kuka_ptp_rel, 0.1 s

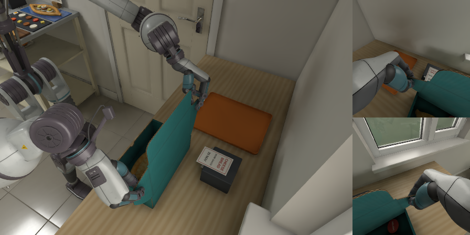R joints 41 43 -29 110 33 -84 90, 719 -262 214, 21 46 -86, 71 -68 -19, 0, tips 19 52 152, 26 68 154, 9 54 79. L joints 51 34 -47 109 26 -86 101, 728 96 211, 21 -48 -85, -75 -63 17, 0, tips 20 -52 152, 29 -66 154, 9 -55 80. Torso joints 563. Base. Camera 919 -467 783, -28 61 -74, 89 45 3

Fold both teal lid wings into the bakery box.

R: PTP_REL {A1 0.02, A2 -0.71, A3 -0.31, A4 0.66, A5 -1.55, A6 -2.45, A7 4.21}
L: PTP_REL {A1 -0.58, A2 -1.03, A3 0.33, A4 0.45, A5 -1.59, A6 -2.48, A7 3.85}
L: SET_thumb({thumb_x 0.9, thumb_y 0.1, thumb_z -0.2})
